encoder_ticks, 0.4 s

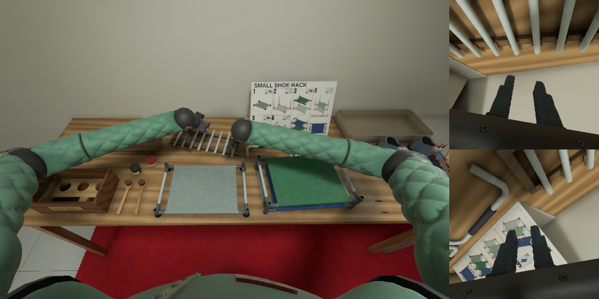R joints 53 36 -79 111 18 -90 -72, 764 -110 901, 62 -21 -76, 52 83 19, 20. L joints 55 41 -77 103 -149 52 38, 841 100 896, 63 -28 -73, 52 84 12, 28. Torso joints 802. Base. Head 0 50. Camera 138 0 1559, 63 0 -77, 0 -100 0
2655,2458,1151,3307,2250,1024,1232,20,2674,2517,1168,3219,355,2634,2479,28,802,0,0,2048,2048,2621

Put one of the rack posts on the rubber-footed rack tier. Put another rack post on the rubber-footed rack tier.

2689,2393,1054,3199,2196,1125,1069,20,2584,2487,1222,3186,212,2678,2699,28,803,0,0,2048,2047,2621
